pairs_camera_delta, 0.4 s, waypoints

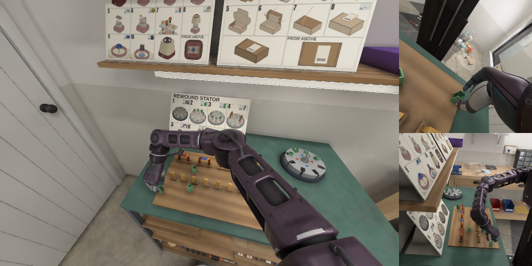R -158 216 534, 0 77 63, -29 61 -74, 13, tips 13 21 105, 12 58 105, 6 36 62, -8 34 56, -18 33 50. Base. Head -7 39. Camera 1418, 0 -77 -64

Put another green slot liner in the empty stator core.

position x=+0 y=+4 z=+3 rotation rx=+0.1 ry=+0.0 rz=+0.0 grip=-2 thumb thumb_x=-1 thumb_y=+3 thumb_z=+0 index index_x=+0 index_y=-2 index_z=+0 middle middle_x=+0 middle_y=+0 middle_z=+0 ring ring_x=+0 ring_y=+0 ring_z=+0 little little_x=+0 little_y=+0 little_z=-1 | base forward=+0 left=+0 turn_left=+0.0 | head pan=+0.2 tilt=+0.1
